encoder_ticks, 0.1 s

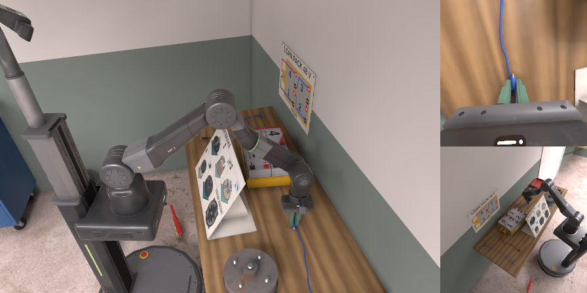R joints -5 67 60 -5 56 92, 695 -26 22, -4 -8 -100, -99 -10 5, 11. Torso joints 523. Base. Camera 525 -834 1013, -9 79 -61, 100 7 -6
1991,2812,2726,1990,2688,3093,11,523,0,0,2048

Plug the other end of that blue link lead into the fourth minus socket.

1990,2806,2724,1987,2696,3086,0,523,0,0,2048
